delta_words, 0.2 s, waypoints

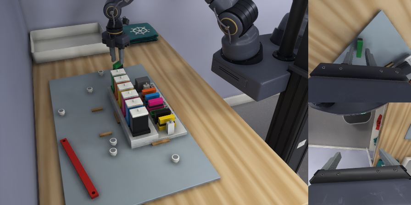R 328 262 1292, 0 100 0, -87 0 -50, 110. L -158 579 1101, 1 100 0, 85 0 -52, 32. Base. Camera 644, 0 59 81, 100 0 0

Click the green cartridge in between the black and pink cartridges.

R right 0 tipaway 0 L left 1 down 15 tipaway 0 B500500500
